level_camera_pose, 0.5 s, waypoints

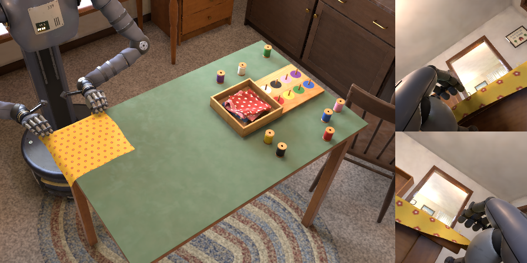R -512 1316 1107, 66 34 -67, 23 -94 -25, 58, tips 15 11 124, 21 85 126, 4 85 125, -13 86 122, -27 87 110. L -345 1318 1227, 44 34 -83, -16 94 30, 60, tips 15 -11 124, 21 -84 125, 4 -87 125, -13 -85 122, -27 -84 111. Base. Camera 1310, 3 75 66, 100 -4 0
R372829527566534433523406475058t500500500i500500500m500500500r500500500l500500500 L414830557544534417484594530060t500500500i500500500m500500500r500500500l500500500 B500500500

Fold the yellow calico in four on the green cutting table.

R372826527566534433523406476048t501507499i500493500m500494500r500491500l500493500 L413827558544534417484594530047t500494500i500507500m500509500r500508500l499505498
